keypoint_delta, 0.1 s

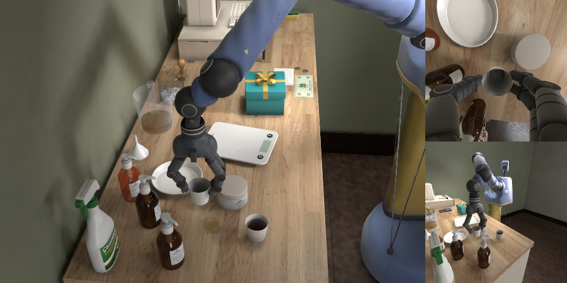R -81 861 931, 0 100 0, 100 0 -5, 50, tips 0 -37 177, 15 36 178, -15 35 178. Camera 973, -3 61 79, 100 5 0

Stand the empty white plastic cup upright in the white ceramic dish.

R485499550515500500485500501t500503500i500498500m500498500
